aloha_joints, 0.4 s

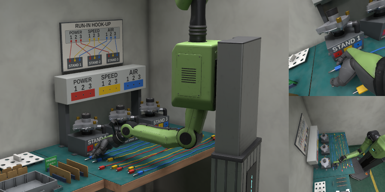R joints 5 -5 89 -43 65, 587 -83 23, 46 61 -64, 69 -70 -18, 32, tips 15 15 124, 15 79 126, 6 44 74, -10 40 66. Torso joints 714. Base. Camera -566 1564 733, 46 -86 -21, -88 -47 -1
[0.096, -0.094, 1.554, -0.751, 1.134, 0.33, 0.015, 0.015, 0.124, 0.015, 0.079, 0.126, 0.006, 0.044, 0.074, -0.010, 0.040, 0.066, 0.714, 0.000, 0.000, 0.000]

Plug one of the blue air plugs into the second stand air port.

[0.100, -0.090, 1.557, -0.769, 1.083, 0.28, 0.015, 0.020, 0.124, 0.014, 0.075, 0.126, 0.006, 0.044, 0.074, -0.010, 0.040, 0.066, 0.714, 0.000, 0.000, 0.000]
